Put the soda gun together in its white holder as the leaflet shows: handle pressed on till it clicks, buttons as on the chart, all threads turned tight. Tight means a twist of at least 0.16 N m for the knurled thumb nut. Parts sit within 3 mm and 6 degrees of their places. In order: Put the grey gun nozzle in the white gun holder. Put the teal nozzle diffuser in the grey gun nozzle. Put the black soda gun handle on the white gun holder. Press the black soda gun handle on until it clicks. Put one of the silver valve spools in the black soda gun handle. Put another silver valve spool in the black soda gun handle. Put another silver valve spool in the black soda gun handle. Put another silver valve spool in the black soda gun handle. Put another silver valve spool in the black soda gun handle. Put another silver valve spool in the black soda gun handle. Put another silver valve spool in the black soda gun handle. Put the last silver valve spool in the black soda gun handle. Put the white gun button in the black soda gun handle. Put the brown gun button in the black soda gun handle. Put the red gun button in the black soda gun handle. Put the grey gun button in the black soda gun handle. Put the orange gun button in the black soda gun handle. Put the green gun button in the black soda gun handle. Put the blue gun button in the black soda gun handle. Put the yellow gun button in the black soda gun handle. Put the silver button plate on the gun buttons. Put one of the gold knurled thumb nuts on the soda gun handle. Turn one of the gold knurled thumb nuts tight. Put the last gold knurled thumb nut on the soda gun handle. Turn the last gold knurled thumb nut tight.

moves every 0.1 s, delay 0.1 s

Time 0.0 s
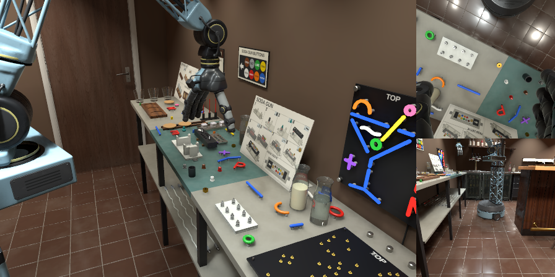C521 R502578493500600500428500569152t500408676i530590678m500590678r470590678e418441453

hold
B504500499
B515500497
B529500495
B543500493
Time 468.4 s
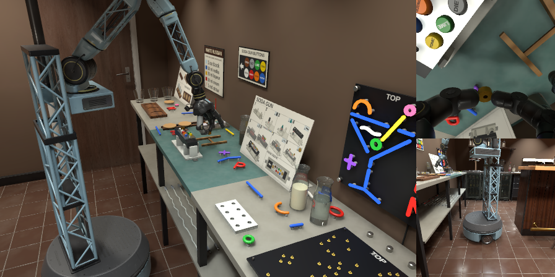C521 R495632609523597492555494583015t500479658i530598675m500518660r470595676e425460623

R458489483499516502500
R470498487499510501500
R479506490499506501500
R490506495
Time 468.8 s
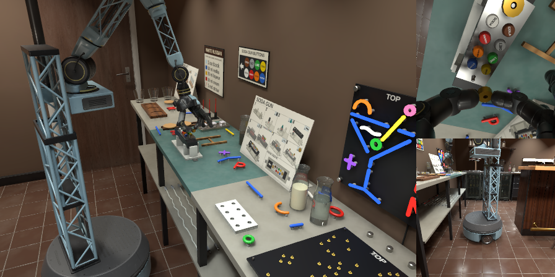C521 R479628603521597487571495570015t500479658i530595676m500518660r470595676e420456626

hold
R500500500
hold
hold
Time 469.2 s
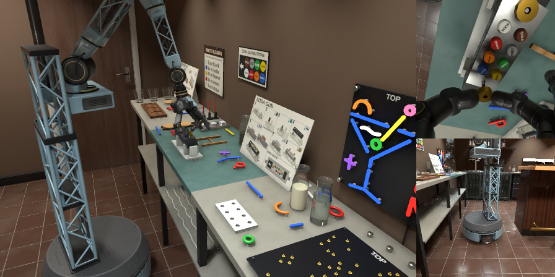C521 R477629602520597486572496569015t500479658i530595676m500518660r470595676e420456627

hold
R499500500
R499501500
R498501500
R498501500
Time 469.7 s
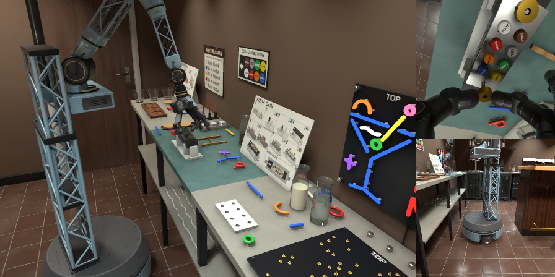C521 R477630602520597486572496569015t500479658i530595676m500518660r470595676e421456627

R498502500
R499503500
R500504500
R500504500
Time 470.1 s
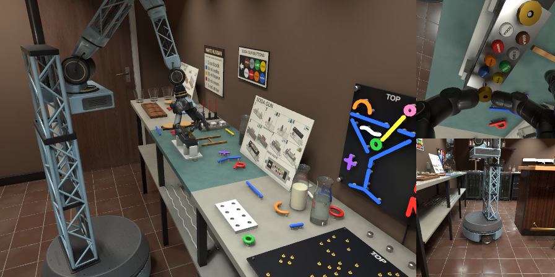C521 R476631602519597486572496569015t500479658i530595676m500518660r470595676e421457627

R500505500
R500505500
R500503500
R500500500
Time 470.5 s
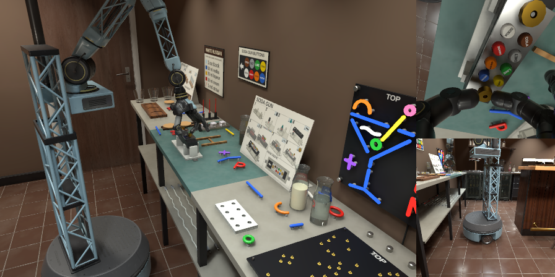C521 R476633602519597486572496569014t500480657i530595676m500517660r470595676e423458627

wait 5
Rm500494497
Rt500501500m500497499
Rt500499500m500501500
hold
hold
Rt500498500m500502500
Rt500497500m500503500
Rt500497500i500502499m500503500r500502499
Ri500515492m500503500r500515492
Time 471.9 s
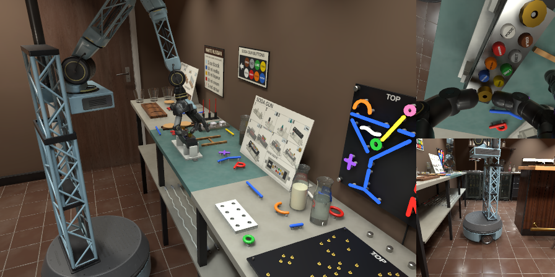C521 R476633602519597486572496569019t500477658i530595676m500519660r470595676e423458627

Ri500520488r500517491
Ri500520487r500516490
Ri500515489r500515489
Ri500511492r500513490
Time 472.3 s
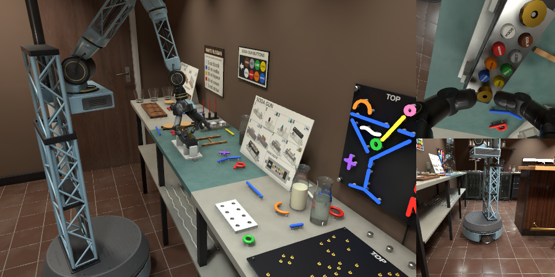C521 R476633602520597486572496569022t500476657i530615664m500522660r470612667e423458627

Rr500509493
Ri500503497r500505496
hold
R500500500502500503500i500503497
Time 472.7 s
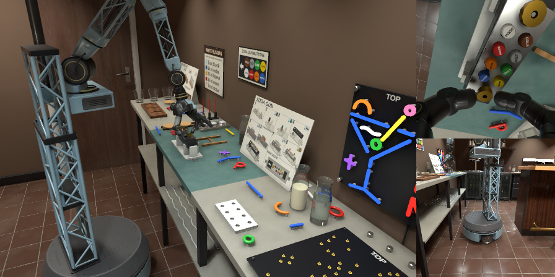C521 R476633602520597486572496569023t500476657i530622660m500522660r470623658e423458627

R501499499505500507500r500501499
R502499498507500509500e501501464
R502499497508500511500i500505496
R502499500510499512500
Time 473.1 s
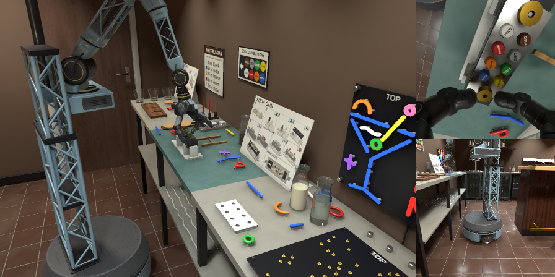C521 R476633602510599492572498569023t500476657i530622660m500522660r470624657e424459616

R503498499508500509500i500503497
Ri500500499
hold
hold
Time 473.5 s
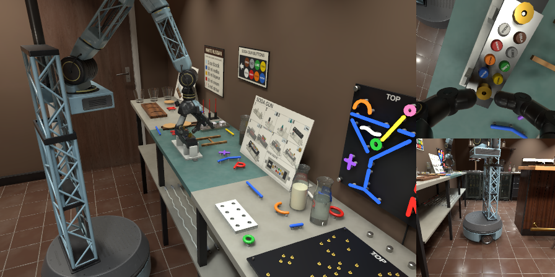C521 R477632602500600500572500569023t500476657i530624657m500522660r470624657e424460607

R499500500500499500500t500501500i500501500
R500500499500497500500i500500501
R500500501500497500500i500500501
R500500500500494500500
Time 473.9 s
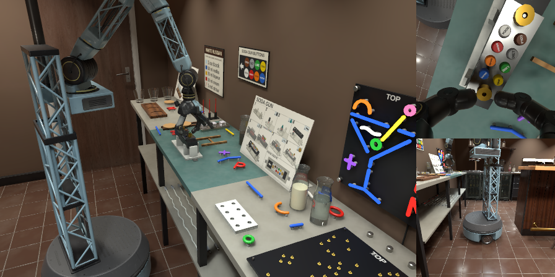C521 R477632602500600500570500571022t500476657i530625656m500522660r470624657e424460607

R499500500500478500500e499500493
R499500500500463500500i500501499
R499500500500470500500
hold
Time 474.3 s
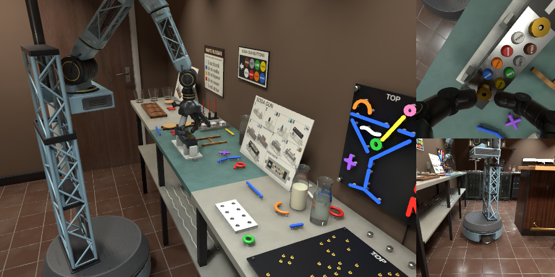C521 R477632602500600500542500591022t500476657i530623658m500522660r470624657e424460603

hold
hold
R500499500500501500500t500501500m500498500
R500500500500502500500t500505500m500495500
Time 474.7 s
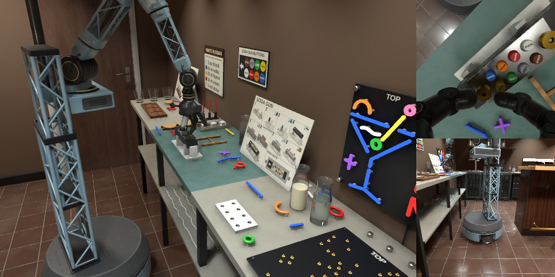C521 R477632602500600500538500593022t500476657i530623658m500522660r470624657e424460603

R500500500500503500500
R500500500500503500500t500499500m500495500
R500500501500503500500m500495500
R500500501500506500500t500500499i500501499m500498499
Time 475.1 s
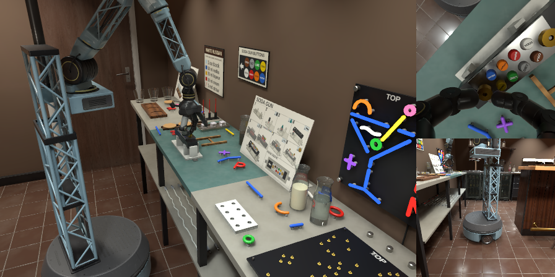C521 R477632602500600500541500591015t500478658i530623658m500517660r470624657e424460603

R500500500500525500500t500504498i500499501m500495497r500496504
R500500500500545500500t500507497i500495504m500491495r500493506
R501500500500555500500t500507497i500491507m500490494r500493506
R501500500500557500500t500508497i500491507m500489494r500492506
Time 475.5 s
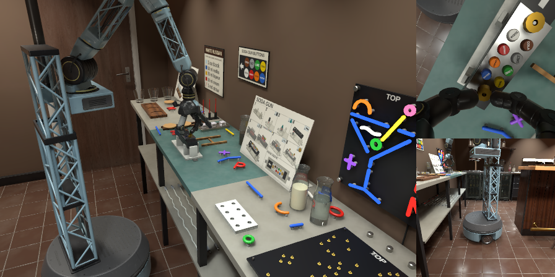C521 R477632602500600500576500565014t500478657i530620661m500516660r470620661e425460610

R500500499500557500500i500492506r500492506
R500500499500557500500i500492505r500492506
R500500499500557500500i500492505r500492505
R500501500500557500500i500492505r500492505
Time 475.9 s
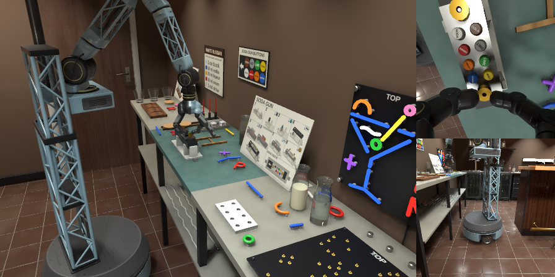C521 R477632601500600500599500488013t500479658i530609669m500516660r470611668e426461621

R499501500500557500500i500492505r500492505
R499501500500557500500i500493504r500492505
R499501500500556500500i500496502r500493504
R499501500500556500500
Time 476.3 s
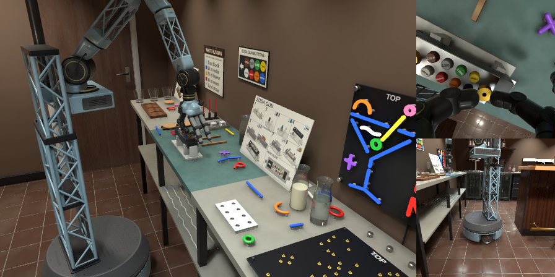C521 R477632601500600500558500419013t500479658i530600674m500516660r470602674e428463632

R499501500500556500500i500498501
R499501501500555501500
R499501501500553501500
R499501501500552500500e504513533
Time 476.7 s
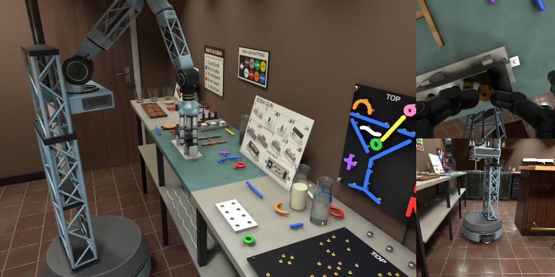C521 R477632601500600500482500402013t500479658i530598675m500516660r470599675e429466644

R498501501500551500500
R498501501500550501500
R499502501500549501500
R499502502500548501500
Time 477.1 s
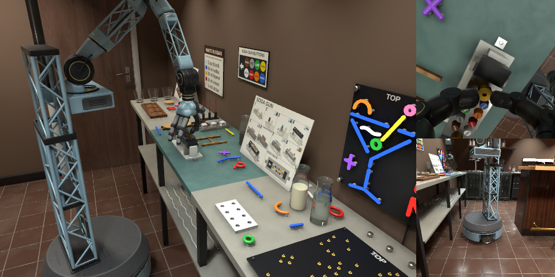C521 R476632601500600500420501439013t500479658i530598675m500516660r470599675e431472656

R499502502499544501500
R499502501500528500500
hold
R499501501500501500500
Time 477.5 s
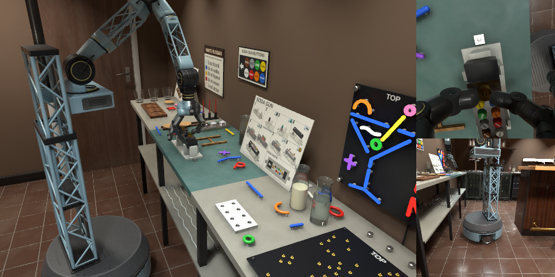C521 R476632601501600500401501487013t500479658i530598675m500516660r470599675e431475662

hold
hold
R500500500500500500500
hold
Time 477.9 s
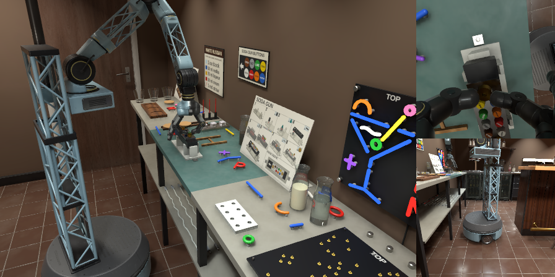C521 R476632601501600500401501487013t500479658i530598675m500516660r470599675e431475662

hold
hold
R500501501500498500500t500506497i500499500m500490496r500499500
R500501501500497501500t500503499m500496498
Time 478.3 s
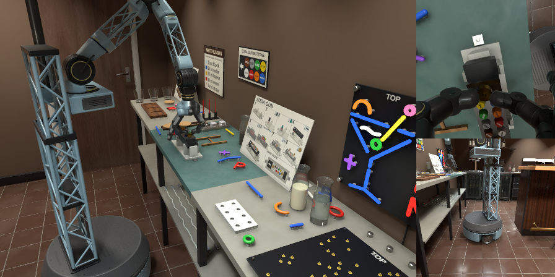C521 R476632601501600500401501487013t500479658i530598675m500516660r470598675e431475662

R500501501500496501500t500499500i500501500m500500501r500501500
R500502501500493501500i500501500m500501500r500501500
R499501500500479500500t500498500m500501500
R500500499500463500500m500502499
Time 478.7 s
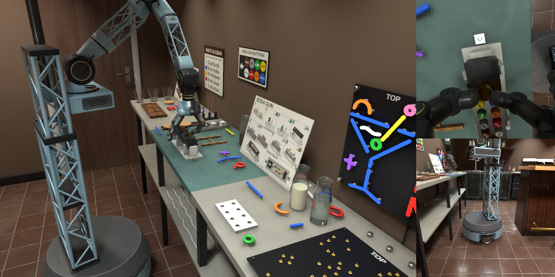C521 R476632602500600499404500472015t500479658i530598675m500517660r470599675e431475660

R500500499500453500500t500497500m500503500
R500500499500450500500i500507496m500504500r500507496
R500499499500450499500i500514491r500514491
R501499499500449499500i500519487r500515490
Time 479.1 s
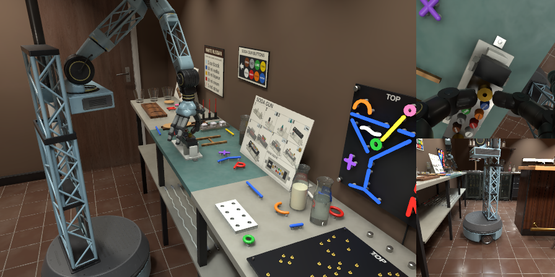C521 R476632601500600500444500417021t500476658i530604672m500520660r470604672e430469649

R501499499500448500500i500518487r500515489
R501500500500447500500i500513490r500513490
R501500500500446500500i500508494r500510492
R500499500500445500500
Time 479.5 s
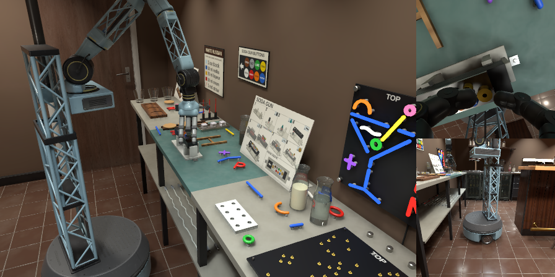C521 R477633601500600500518500402022t500476658i530623659m500521660r470621660e429464637

R500499501500444500500t500501500i500502498r500503498
R500500501500443500500r500502499
R501500500501443500500
R501499500500443500500
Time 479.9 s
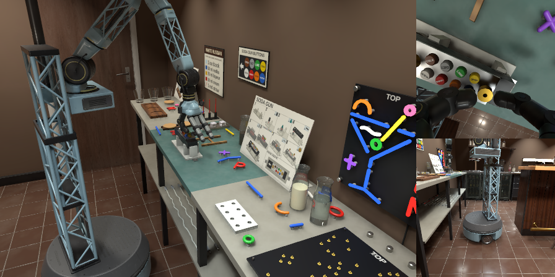C521 R477632601500600500584500446021t500476658i530621660m500521660r470625657e427462625

R500499500500443500500i500503497
R500500501500443500500r500501499
R500500501500444500500i500503497
R500500500500443500500
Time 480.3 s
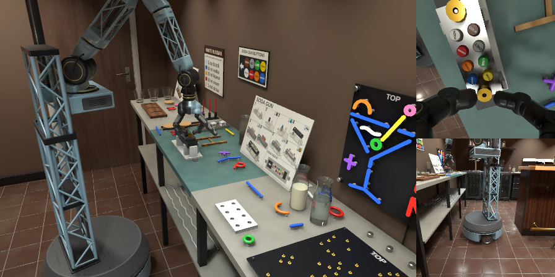C521 R477632602500600500597500526021t500477658i530620661m500521660r470624658e426460615

R499499501500443500500i500503497
R499499500500443500500i500503497
R499500500500447500500i500503497
R500500500500466500500i500503497
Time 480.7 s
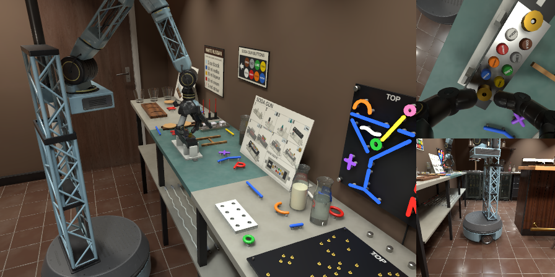C521 R477632602500600500548500588021t500477658i530618663m500521660r470623658e424460604

Ri500503497
R500500501
Ri500505496e501500503
hold
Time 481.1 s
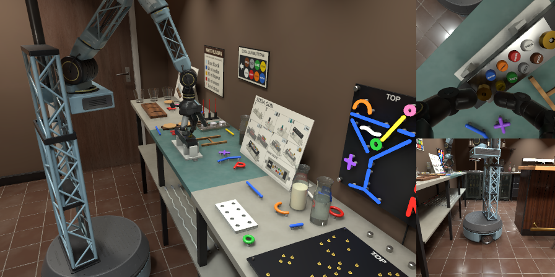C521 R477632602500600500537500593021t500477658i530616664m500521660r470623658e424460603

hold
Ri500505496
Ri500505496
Rt500503500m500496500
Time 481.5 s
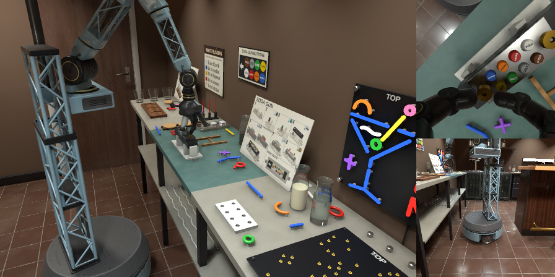C521 R477632602500600500538500593021t500477658i530623658m500521660r470623658e424460603

R500500501500501500500t500505500m500495500
R500500501500503500500m500495500
R500500501500503500500t500499500m500495500
R500500501500503500500t500499500m500499500
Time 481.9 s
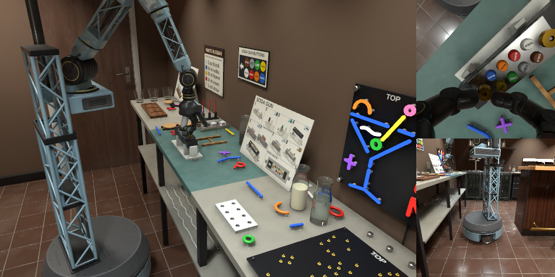C521 R477632602500600500541500591015t500478658i530623659m500516661r470623658e424460604

R500500501500503500500t500502498i500501499m500496497r500500499
R500500500500515500500t500506497i500497503m500493496r500496503
R500500499501535500500t500508496i500493506m500489494r500493506
R500500499501551500500i500491507r500493506
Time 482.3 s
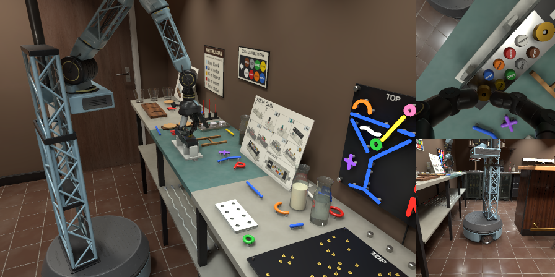C521 R477632602500600500561500579014t500478658i530620661m500516660r470616664e424460606

R500500499500557500500t500508496i500491507m500488494r500494504
R500500500500557501500i500493505r500495504
R500500500500557500500i500493505r500495503
R500501499500557500500r500494504
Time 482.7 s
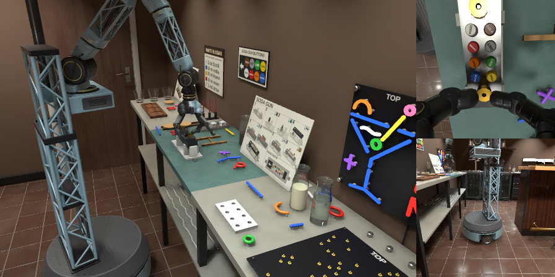C521 R477632602500600501600500509014t500478658i530610669m500516660r470610669e426460616

R499501499500557500500
R499501500500557501500r500495503
R499501500500556501500
R499501500500556500500
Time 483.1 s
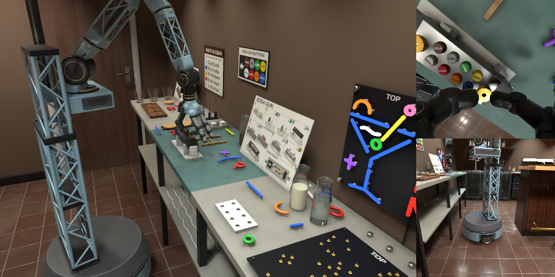C521 R477632601500600501574501433013t500479658i530607671m500516660r470603673e428462627

R498501500500557500500
R498501500500556501500r500498501e504509535
R498501501500555501500
R498501501499554501500
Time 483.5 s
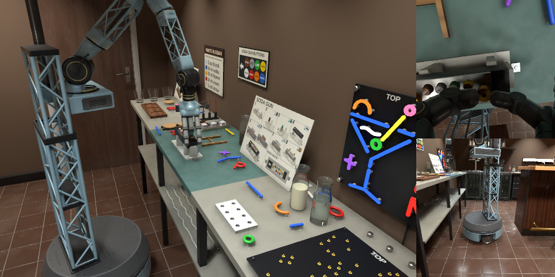C521 R477632601500600501502501400013t500479658i530607671m500516660r470602674e429465640

R498501502500553500500
R498501502500551500500
R498501502500550501500
R499501502500550501500
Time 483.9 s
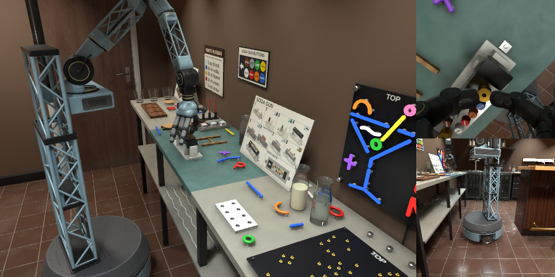C521 R476632601501600500433501426013t500479658i530607671m500516660r470601674e430470652

R499501503500549501500
R499501503500548501500
R499501502500537501500
R499501502500518500500
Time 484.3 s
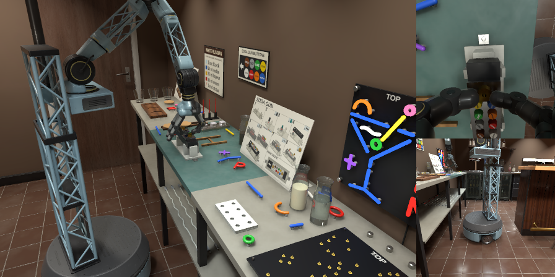C521 R476632601500600500401500483013t500479658i530607671m500516660r470601674e431475662

R499501502500504500500
hold
hold
R499501503500498501500t500504498m500494497
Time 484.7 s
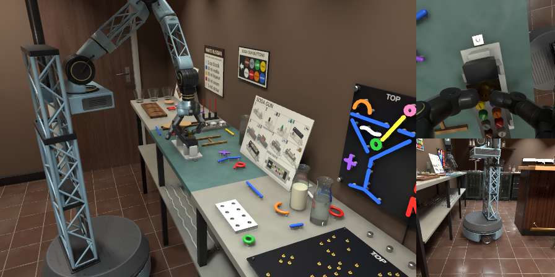C521 R476632601501600500401500487013t500479658i530607671m500516660r470601674e431476662

R498501503500497501500t500499500m500499500
R498501503500496501500m500501500
R499501502500492500500t500499500
R500501500500478500500t500499500m500502500
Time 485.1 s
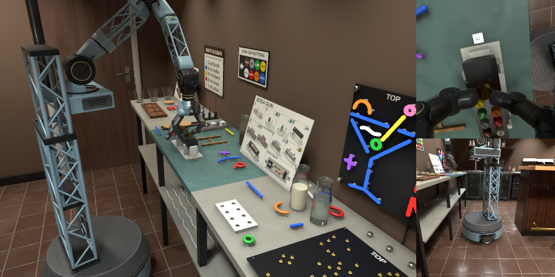C521 R476632602500600499402500479015t500478658i530607671m500516660r470601674e431476662

R500500499500462500500t500497500i500505497m500504500r500507496
R500500499500453500500i500508494m500505500r500511493
R500500499500451500500t500498500i500508494r500513491e498488476
R500500499500450500500i500509493r500512492
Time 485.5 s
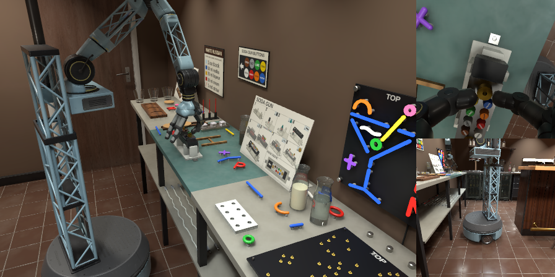C521 R476633602500600499430499429021t500476658i530611668m500521660r470611668e430471653

R501500500500448500500t500501500r500512491
R501499500500448500500r500509493
R500499500500448500500i500505496r500506495
R500499500500448500500i500505496r500503497
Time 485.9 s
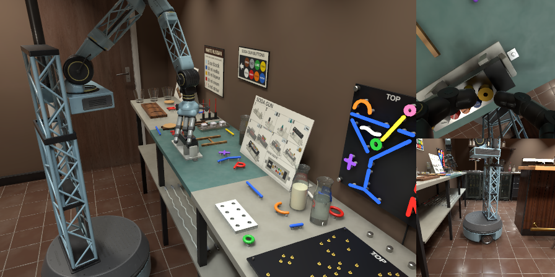C521 R476633602500600499497499400022t500476658i530617664m500521660r470623659e429466642

R500500500500448500500i500505496
R501500500501448500500i500505495r500502498
R501500500501448500500i500504496r500504496
R501499500500448500500i500504496
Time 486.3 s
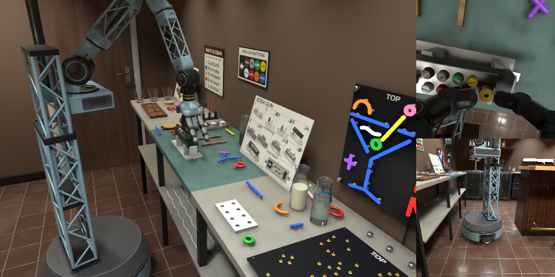C521 R477633602500600500567500426021t500477658i530620661m500521660r470622659e428463630

R500499501500448500500i500503497
R500500501500448500500
R500500500500449500500
R500500500500449500500i500503497
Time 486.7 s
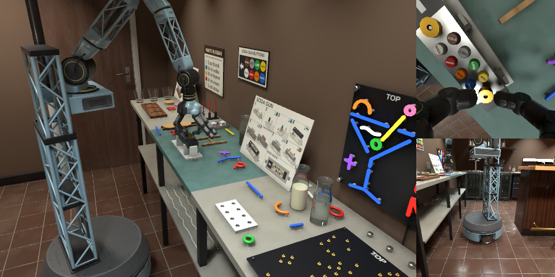C521 R477633602500600499600500492021t500477658i530619662m500521660r470622659e426461620

R500500501500448500500i500503497
R499500501501448500500i500506494
R499500500501448500500i500507494
R499500500500448500500
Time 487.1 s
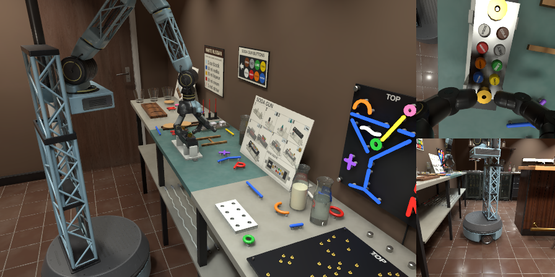C521 R477633602500600500578500563021t500477658i530619662m500521660r470622659e425460609

R499500500500449500500i500503497
R500500501500464500500i500503497
R500500500500484500500
hold
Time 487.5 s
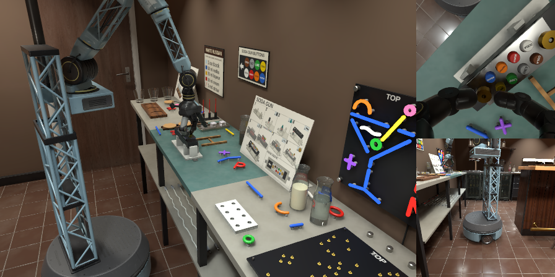C521 R477633602500600500536500593021t500477658i530621661m500521660r470622659e424461603

Ri500505496
Ri500504497m500499500r500503498
R500500499m500496500
R500500498500502499500m500495500
